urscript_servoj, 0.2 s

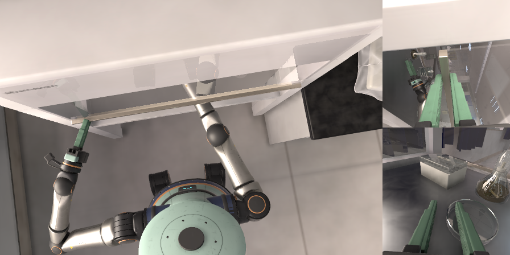R joints 74 -14 -27 12 -106 26 -54, 760 76 24, 71 61 -34, 65 -76 -2, 33. L joints -23 66 53 134 -92 35 94, 437 306 264, 89 -45 0, 0 0 100, 14. Torso joints 113. Camera 247 -32 1431, 10 -2 -100, -16 -99 0
servoj([1.2951, -0.2477, -0.4778, 0.2103, -1.8575, 0.4514, -0.9497]) # right
rq_move(149) # right
servoj([-0.3967, 1.1563, 0.9187, 2.3407, -1.6084, 0.6105, 1.6384]) # left
rq_move(212) # left
set_torso([0.113])

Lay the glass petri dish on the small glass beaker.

servoj([1.2703, -0.2386, -0.4952, 0.2470, -1.8758, 0.4486, -0.9195]) # right
servoj([-0.3968, 1.1453, 0.9233, 2.3421, -1.5921, 0.6118, 1.6291]) # left
rq_move(255) # left
